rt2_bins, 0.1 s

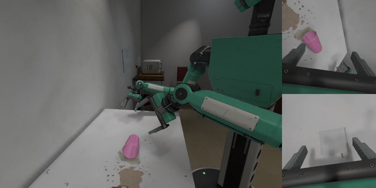R 342 -666 95, 60 18 -78, 28 -96 0, 109. L 562 -176 273, 28 -72 -64, 2 -66 75, 110. Camera 897 254 553, -56 -77 -30, -81 59 -1

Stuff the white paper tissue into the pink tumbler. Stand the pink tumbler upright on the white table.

0 127 126 128 128 128 127 2 127 121 118 133 138 136 0
